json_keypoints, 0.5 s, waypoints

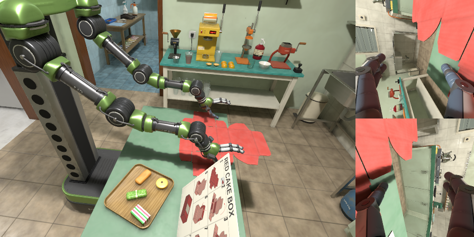R 899 -260 854, 93 3 -37, 37 2 93, 117, tips 0 -67 147, 12 68 147, -12 68 147. L 887 145 854, 93 3 -37, -37 -1 -93, 117, tips 0 66 146, 12 -68 147, -12 -68 147. Base. Camera 675 -869 1534, -6 79 -61, 99 10 4
{"right": {"points": [788.0, -263.3, 898.8, 874.1, -260.8, 790.7, 924.8, -258.3, 918.3], "thumb": [0.0, -66.5, 146.7], "index": [11.5, 67.9, 146.9], "middle": [-11.5, 67.9, 146.9]}, "left": {"points": [775.5, 141.4, 898.1, 862.0, 144.7, 790.5, 912.1, 146.1, 917.7], "thumb": [0.0, 66.2, 146.5], "index": [11.5, -67.6, 146.9], "middle": [-11.5, -67.6, 146.9]}, "base": [0.0, 0.0, 0.000]}

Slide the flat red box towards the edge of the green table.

{"right": {"points": [779.4, -255.2, 895.6, 864.0, -252.7, 784.6, 917.2, -250.1, 917.1], "thumb": [0.0, -72.1, 144.7], "index": [11.5, 68.4, 147.0], "middle": [-11.5, 68.4, 147.0]}, "left": {"points": [767.1, 133.3, 895.0, 851.9, 136.4, 783.9, 905.0, 137.9, 917.0], "thumb": [0.0, 73.1, 143.7], "index": [11.5, -67.7, 146.8], "middle": [-11.5, -67.7, 146.8]}, "base": [-0.1, -0.2, 0.000]}
